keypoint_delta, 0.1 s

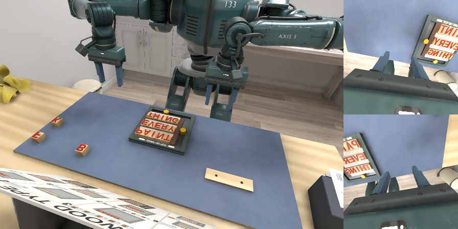R -200 318 588, -1 100 1, -96 -1 29, 60. L 163 321 480, 0 100 0, -96 0 29, 60. Base. Camera 1248, 3 61 79, 100 -5 0

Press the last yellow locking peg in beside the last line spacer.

R500500500 L504498497501500501501500501 B500500500
